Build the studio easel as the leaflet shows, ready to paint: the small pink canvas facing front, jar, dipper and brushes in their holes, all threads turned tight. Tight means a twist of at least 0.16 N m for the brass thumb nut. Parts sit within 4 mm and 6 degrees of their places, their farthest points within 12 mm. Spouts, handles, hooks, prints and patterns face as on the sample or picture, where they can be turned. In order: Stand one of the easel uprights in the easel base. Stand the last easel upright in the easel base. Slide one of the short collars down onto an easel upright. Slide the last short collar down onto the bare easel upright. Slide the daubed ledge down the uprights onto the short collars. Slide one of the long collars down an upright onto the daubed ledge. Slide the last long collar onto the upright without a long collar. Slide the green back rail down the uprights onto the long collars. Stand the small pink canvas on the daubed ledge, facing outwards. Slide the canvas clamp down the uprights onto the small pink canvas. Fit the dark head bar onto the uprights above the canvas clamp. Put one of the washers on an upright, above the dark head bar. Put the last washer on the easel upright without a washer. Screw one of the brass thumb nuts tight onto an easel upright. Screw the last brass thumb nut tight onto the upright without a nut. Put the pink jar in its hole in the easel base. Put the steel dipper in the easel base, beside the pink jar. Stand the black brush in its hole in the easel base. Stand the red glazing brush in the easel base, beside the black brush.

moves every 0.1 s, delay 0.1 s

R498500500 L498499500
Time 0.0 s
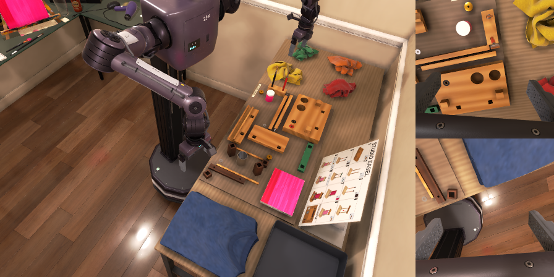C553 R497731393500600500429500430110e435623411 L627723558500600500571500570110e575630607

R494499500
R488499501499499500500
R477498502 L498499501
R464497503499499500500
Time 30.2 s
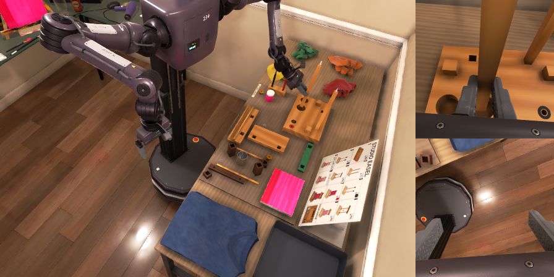C553 R462720400500600500429500429110e399623431 L649772530572558461452501413017e588668600

L499498500
hold
hold
hold
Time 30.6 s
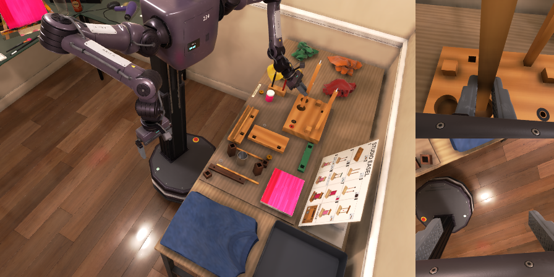C553 R462720400500600500429500429110e399623431 L649772530572557460452500412017e588668599

L499499500
L499499499
hold
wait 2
L507499499
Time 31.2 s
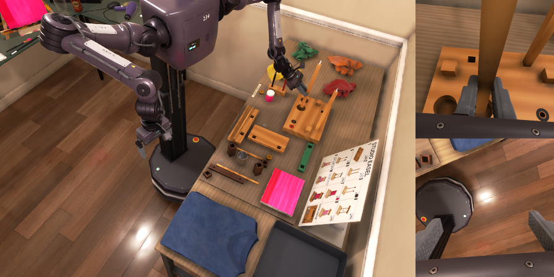C553 R462720400500600500429500429110e399623431 L649772529572557460452500412017e588669599

L517498497
L529498494
L539498492
L544497491e512506481
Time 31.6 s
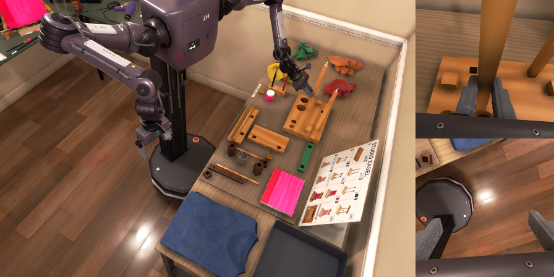C553 R461720400500600500429500429110e399623431 L659772527572557460452500413017e589670597

L542497491
L535499493
L525503496
L514503498
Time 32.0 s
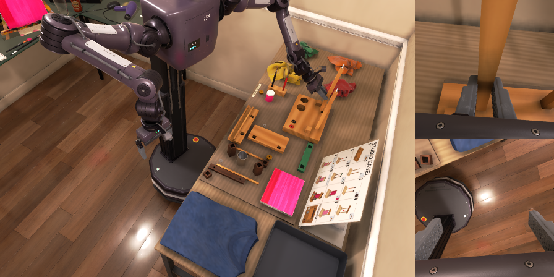C553 R462720400500600500429500429110e399623431 L677772522572557460452500412017e594673589

L504503500
L499502500
hold
hold
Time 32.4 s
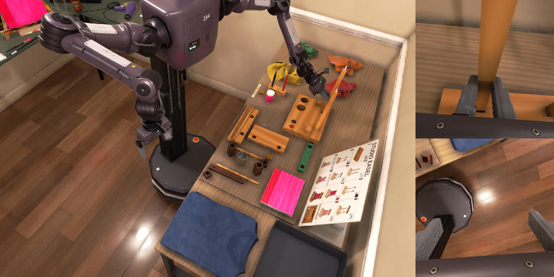C553 R462720400500600500429500429110e399623431 L679773522572557460452500412017e595675585

hold
L499500501
L499501501
L498503500501500500500
L498505500
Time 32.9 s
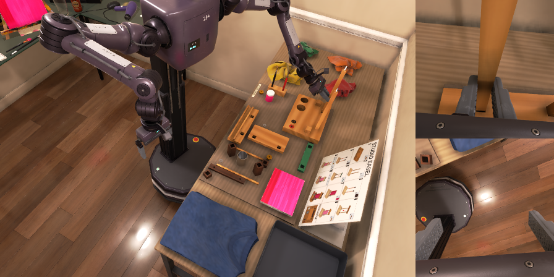C553 R462720400500600500429500429110e399623431 L679774522572557460452500412017e595676585

L498504500
L499502501500500501500
L499502501
hold
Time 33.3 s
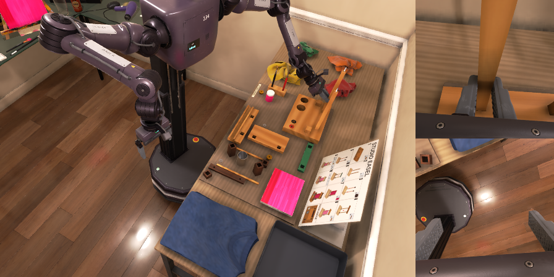C553 R461720400500600500429500429110e399623431 L679775522572558461452500412017e595677584

hold
L498504500
L498506501
L498510501
L499513501
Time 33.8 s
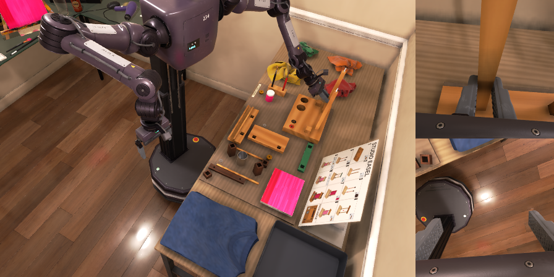C553 R461720400500600500429500429110e399623431 L679776522572557461452500412017e595677584

L499514501
L499514501
hold
L499509501
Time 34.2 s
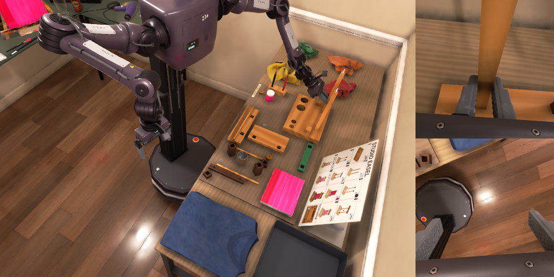C553 R461721400500600500429500429110e399623430 L679778522572557461452500412017e595679582

hold
hold
L499510501
L499512501
